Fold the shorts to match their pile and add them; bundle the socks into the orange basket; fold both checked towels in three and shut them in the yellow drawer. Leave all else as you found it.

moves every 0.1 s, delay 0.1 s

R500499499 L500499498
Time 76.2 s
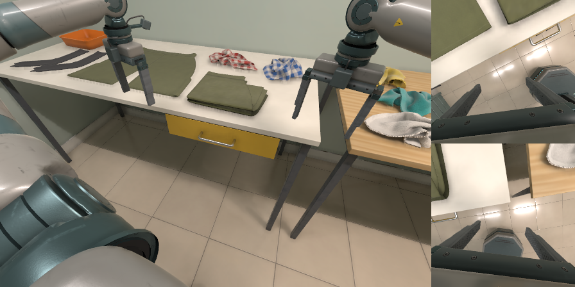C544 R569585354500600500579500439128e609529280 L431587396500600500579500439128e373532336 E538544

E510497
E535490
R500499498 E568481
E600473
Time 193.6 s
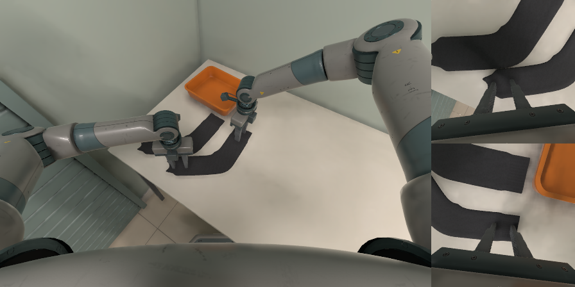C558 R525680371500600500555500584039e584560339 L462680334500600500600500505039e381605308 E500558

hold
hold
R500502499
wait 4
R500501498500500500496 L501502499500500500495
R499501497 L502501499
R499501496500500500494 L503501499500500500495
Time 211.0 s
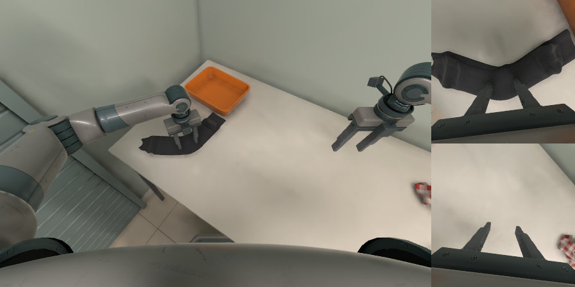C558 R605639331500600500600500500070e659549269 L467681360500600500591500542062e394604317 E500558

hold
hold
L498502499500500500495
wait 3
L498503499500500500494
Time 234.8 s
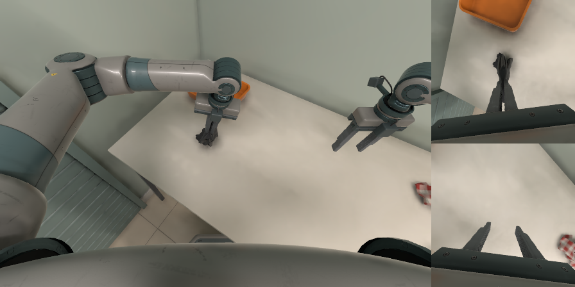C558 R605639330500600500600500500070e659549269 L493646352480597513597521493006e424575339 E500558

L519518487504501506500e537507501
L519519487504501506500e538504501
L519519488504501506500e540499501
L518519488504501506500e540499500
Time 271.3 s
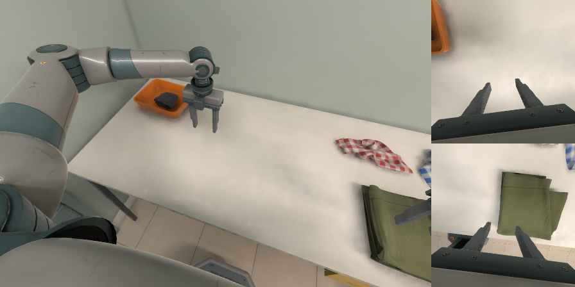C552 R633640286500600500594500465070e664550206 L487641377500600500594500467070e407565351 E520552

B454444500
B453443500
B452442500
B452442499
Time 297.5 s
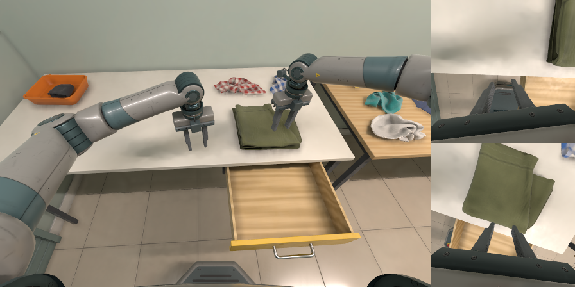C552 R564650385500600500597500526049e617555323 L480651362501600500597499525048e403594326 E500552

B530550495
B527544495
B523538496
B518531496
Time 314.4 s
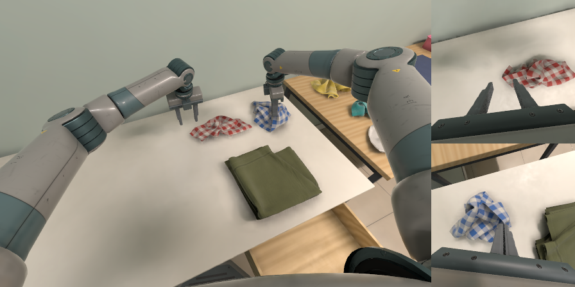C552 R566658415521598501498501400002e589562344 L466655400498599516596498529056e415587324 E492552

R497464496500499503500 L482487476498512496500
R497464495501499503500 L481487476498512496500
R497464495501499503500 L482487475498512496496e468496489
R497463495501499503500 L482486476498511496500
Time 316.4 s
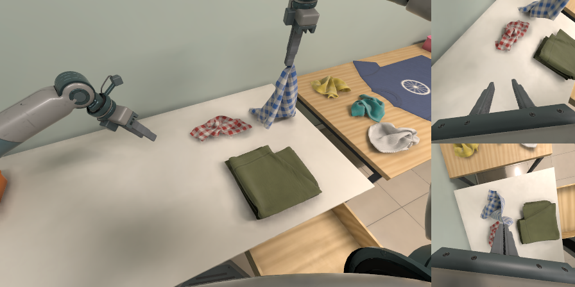C552 R561588408505600502504502400002e605525335 L436633358538589523585476452049e353586281 E492552

R495455492499499502500 L485487475510514493500
R494457492 L486487476510514492500
R493460491499499501500 L487488477510513492500
R493463491499499501500 L488488479511513492500
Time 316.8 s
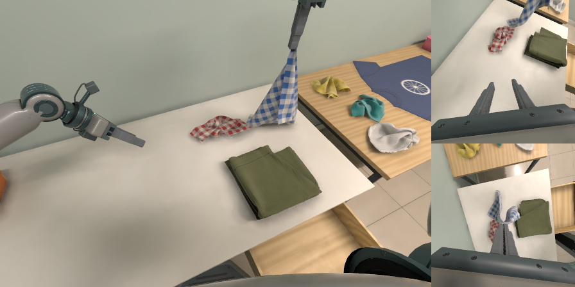C552 R559575406503600501505501400002e603520334 L431630351548583526575476438049e346584270 E492552

R492466490499498502500 L490489480511513493500
R492470490 L493490482510513493500
R492475489499499502500 L496491484510513493500
R492480489499499502500 L498492487510511492500
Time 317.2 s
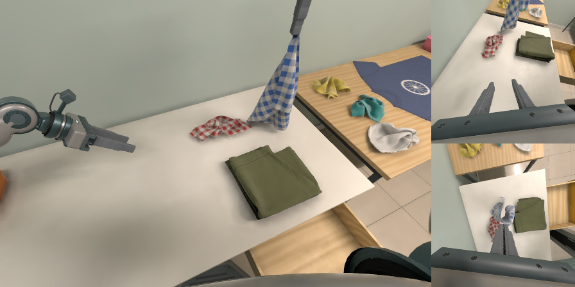C552 R556563403501600500507500400002e601514333 L428626344561574528560480423049e339581255 E492552

R491484488 L499493489509508492500
R488487486500498500500e496492498 L500494490508505493500
R485487484e495491498 L501493491508504493500
R482488482e495490497 L501493491508503493500
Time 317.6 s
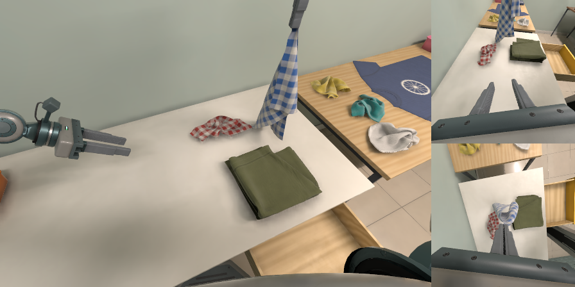C552 R551558398500600500509500400002e601511332 L427624341569565530552483416049e337581247 E492552

R480488480 L501493491508503492500
R478489479500499501500 L501493491508502492500e497497485
R476489477 L501494492507502492500
R474491476 L501494493507502493500
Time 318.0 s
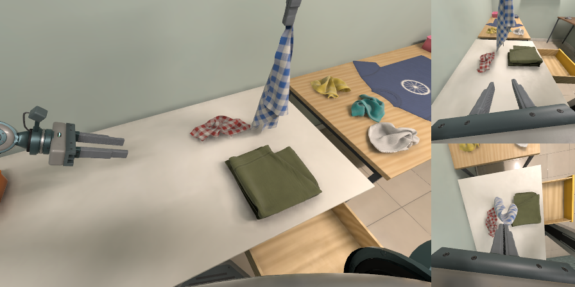C552 R544554392500600500510500400002e600508331 L427622338576556534548487413049e336579241 E492552

R471491474499499500500 L501494493508503493500
R469492473499498500500 L501494494508503493500
R467492472 L501494494508503493500
R466492470 L501494495508502492500
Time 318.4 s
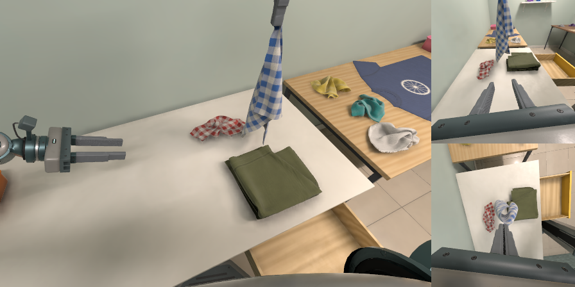C552 R533551383500600500511500401002e597505331 L427620336581546536544491411049e335580236 E492552

R465493469 L501494495508502492500
R464494468500499500500e483488501 L502495495508502493500
R462496468e481488501 L502495496507502493500
R464496469 L502496497507502493500
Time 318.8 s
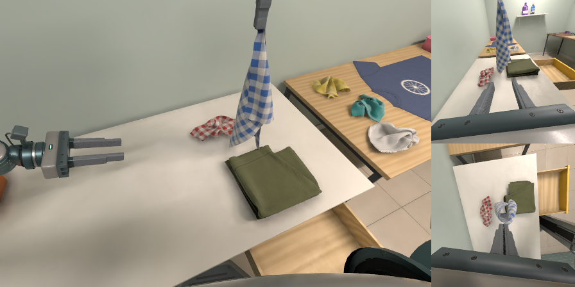C552 R520549373501600500512500401002e592501331 L428619335586535537541496409049e336583233 E492552

R467498471499499501500 L502496498506502494500
R474498476 L502497498506502495500
R480499482500499501500 L502497499504501496500
R489499489
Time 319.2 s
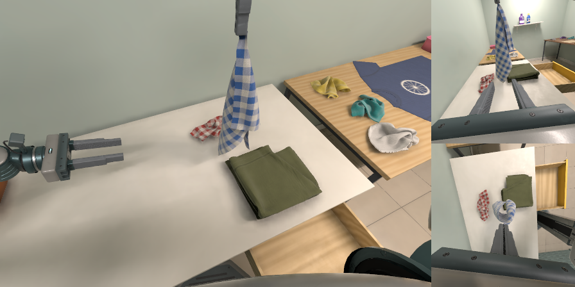C552 R511549365500600500513500401002e588499331 L428618335589527537539499408049e337586231 E492552

L501498499501500499500
hold
hold
hold
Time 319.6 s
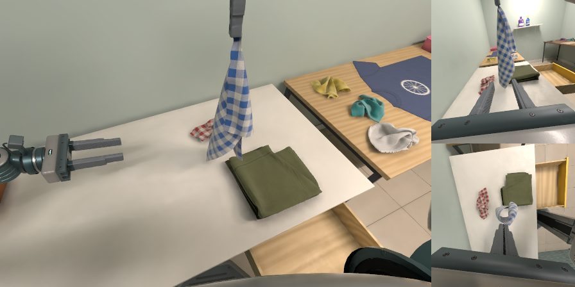C552 R508549363500600500513500401002e586498331 L428618335589525538539500408049e337588231 E492552

hold
hold
R503500499 L502499498
hold
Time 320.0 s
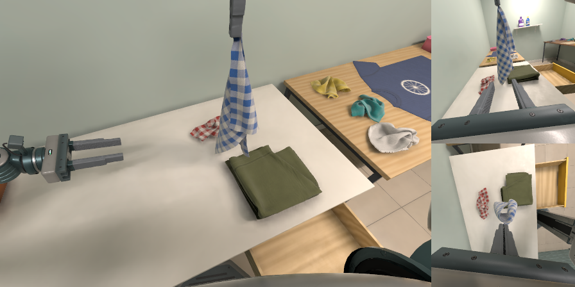C552 R508549363500600500513500401002e586498331 L428618335589525538539500408049e337588231 E492552

hold
L502499499
R502499499
hold
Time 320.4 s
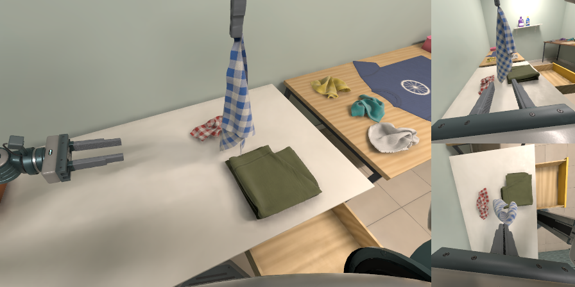C552 R509549363500600500513500401002e586498331 L428618335589525538539500408049e337588231 E492552

hold
hold
hold
E501496
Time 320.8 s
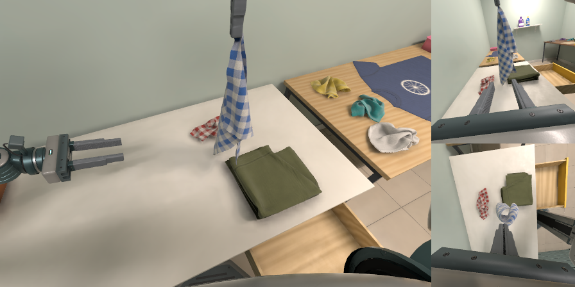C552 R509549363500600500513500401002e586498331 L428618335589525538539500408049e337588231 E492552

E506479
E511459
E513449
E510459
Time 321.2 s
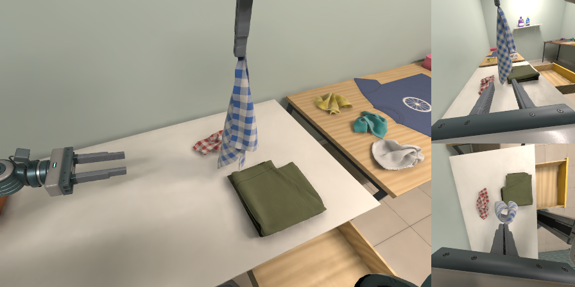C545 R513552361500600500510500400002e590501327 L432620336590525535536500407049e337590235 E494545

hold
hold
hold
hold
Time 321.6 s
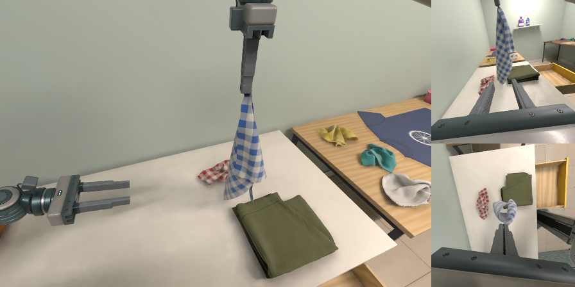C540 R516553360500600500508500400002e592503324 L434622336591525533534500406049e338592237 E495540

hold
hold
hold
hold
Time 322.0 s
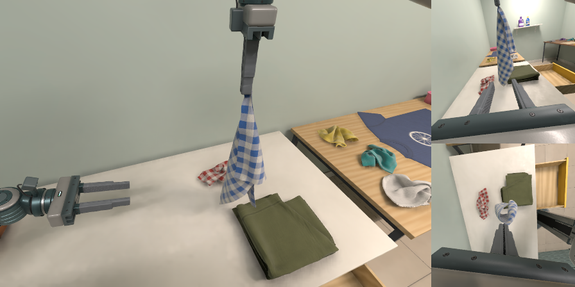C540 R516553360500600500508500400002e592503324 L434622336591525533534500406049e338592237 E495540

hold
hold
hold
hold
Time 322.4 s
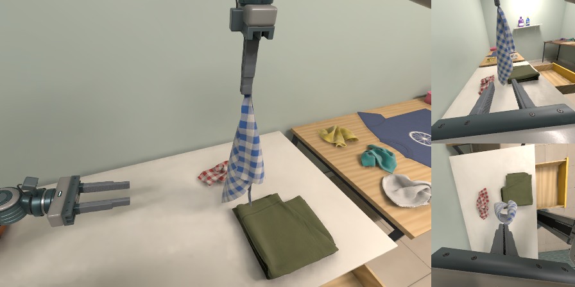C540 R516553360500600500508500400002e592503324 L434622336591525533534500406049e338592237 E495540

hold
hold
hold
hold
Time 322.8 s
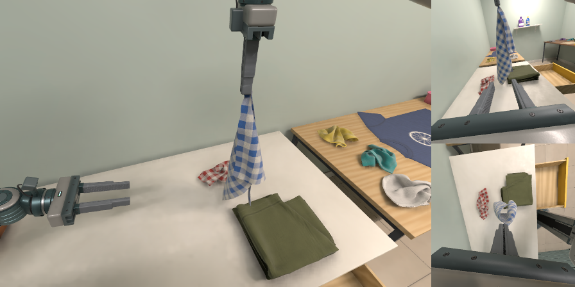C540 R516553360500600500508500400002e592503324 L434622336591525533534500406049e338592237 E495540

hold
hold
hold
hold
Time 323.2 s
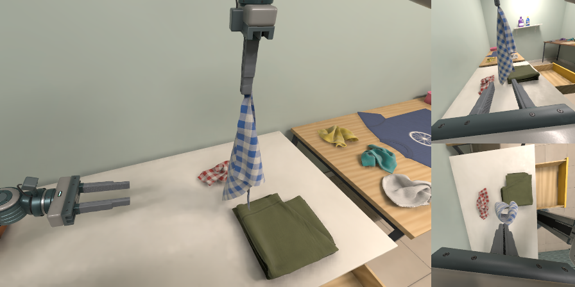C540 R516553360500600500508500400002e592503324 L434622336591525533534500406049e338592237 E495540

hold
hold
hold
hold
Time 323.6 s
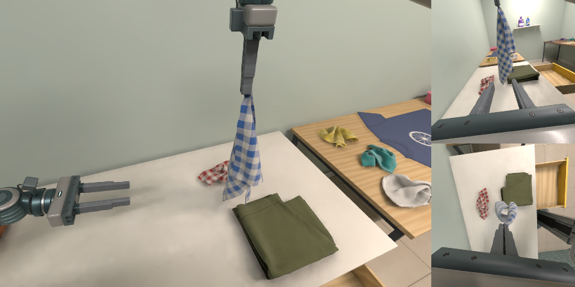C540 R516553360500600500508500400002e592503324 L434622336591525533534500406049e338592237 E495540

hold
hold
hold
hold
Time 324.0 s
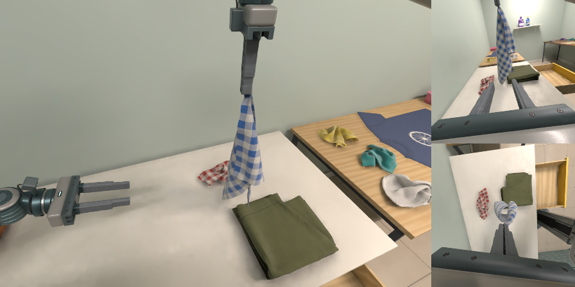C540 R516553360500600500508500400002e592503324 L434622336591525533534500406049e338592237 E495540

hold
hold
hold
hold
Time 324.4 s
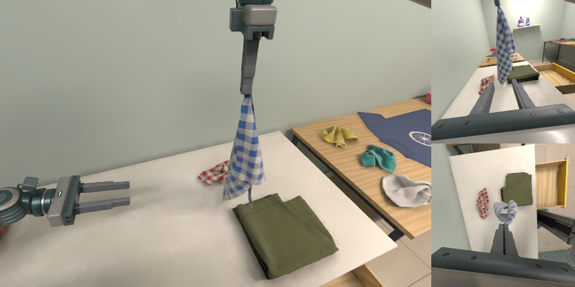C540 R516553360500600500508500400002e592503324 L434622336591525533534500406049e338592237 E495540

hold
hold
hold
hold
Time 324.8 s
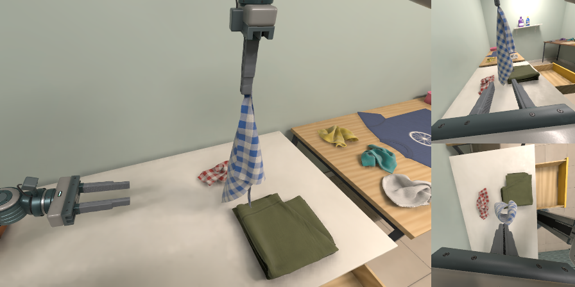C540 R516553360500600500508500400002e592503324 L434622336591525533534500406049e338592237 E495540

hold
hold
hold
hold
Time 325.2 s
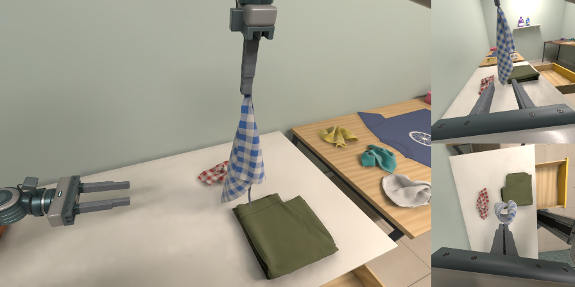C540 R516553360500600500508500400002e592503324 L434622336591525533534500406049e338592237 E495540

hold
hold
hold
hold
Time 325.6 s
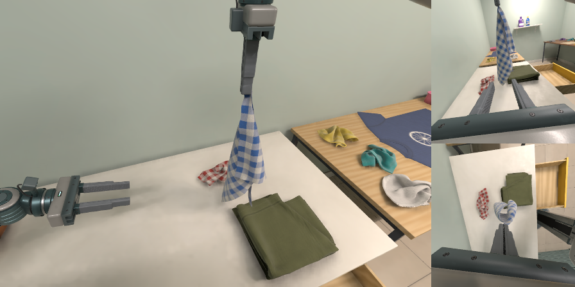C540 R516553360500600500508500400002e592503324 L434622336591525533534500406049e338592237 E495540

hold
hold
hold
hold
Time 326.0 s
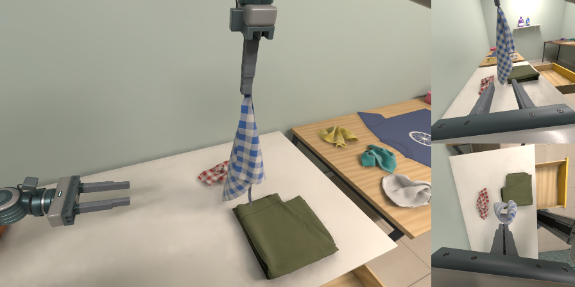C540 R516553360500600500508500400002e592503324 L434622336591525533534500406049e338592237 E495540

hold
hold
hold
hold
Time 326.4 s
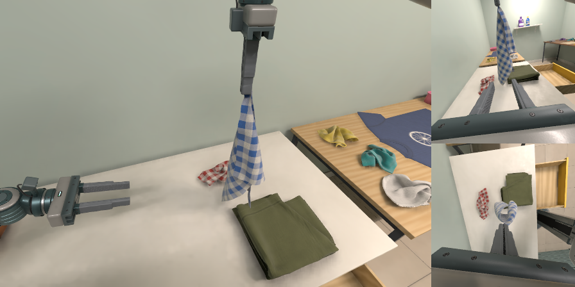C540 R516553360500600500508500400002e592503324 L434622336591525533534500406049e338592237 E495540

hold
hold
hold
hold
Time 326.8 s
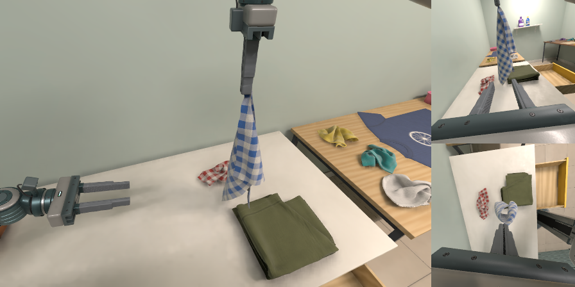C540 R516553360500600500508500400002e592503324 L434622336591525533534500406049e338592237 E495540

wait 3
R502499499500498500500 L506499500500501500500
R502499499500496500500 L512498500501501499500
R501499499500493500500 L519497501501502498500e506512512
R501500499500491500500 L525496502501502497497e507514515
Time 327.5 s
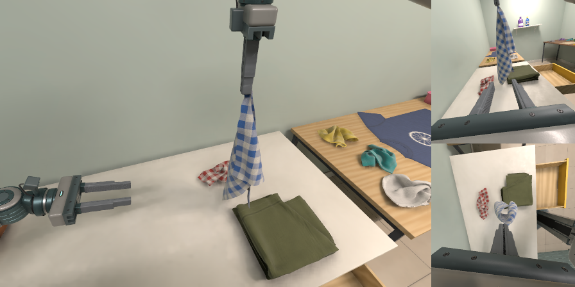C540 R516553360500600500510500401002e592503324 L436622336591525532533500406049e339594239 E495540

R501500499500489500500 L530496503501503497500
R501499499500488500500 L534495504501503496497
R501499498500488500500 L536495503501503496500
R502499498500488500500 L537495503502503496500
